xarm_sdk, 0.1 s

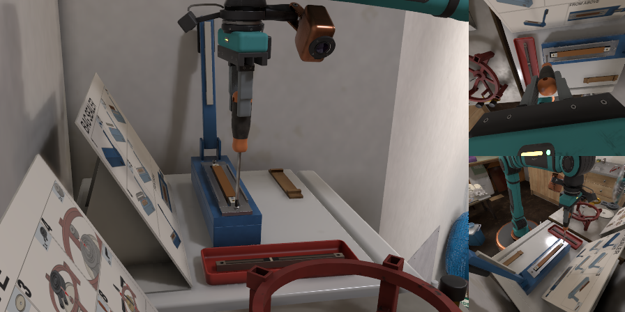R 684 -194 251, 0 0 -100, -3 -100 0, 31. Camera 975 570 429, -33 -89 -31, -94 34 2
arm.set_servo_cartesian([684.2, -193.7, 251.4, 179.8, 0.0, -1.8])
arm.set_gripper_position(239)

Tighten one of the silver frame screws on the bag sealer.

arm.set_servo_cartesian([684.0, -194.2, 256.2, 179.9, 0.1, 15.7])
arm.set_gripper_position(167)
